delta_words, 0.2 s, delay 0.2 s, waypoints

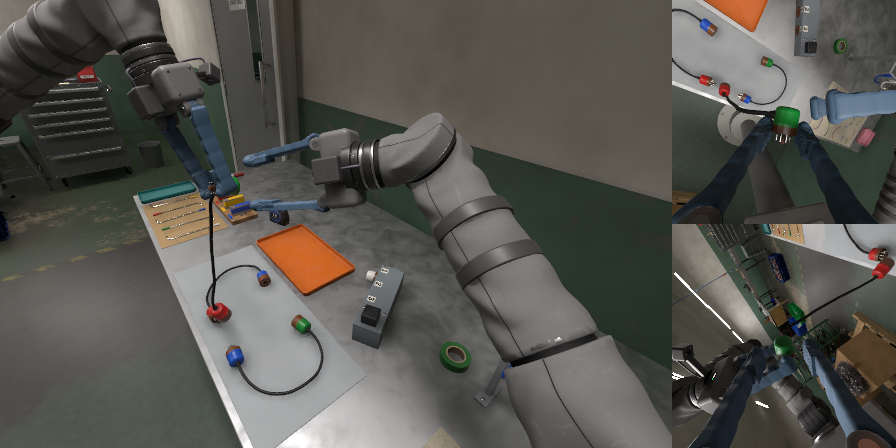R -113 194 424, -90 29 31, 14 89 -43, 50. L -180 200 419, 34 93 -14, 78 -36 -51, 30. Camera 589, 1 53 85, 100 -2 0

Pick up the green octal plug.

R left 22 down 6 away 7 tipaway 0 L right 0 close 30
